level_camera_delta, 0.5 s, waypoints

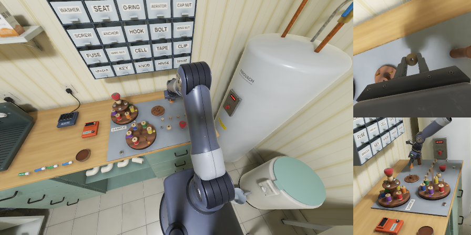R -37 626 686, -9 88 46, 98 -1 21, 28. Base. Camera 700, 0 78 62, 100 -1 0

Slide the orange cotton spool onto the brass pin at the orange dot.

R423449315499497500472 B500500500
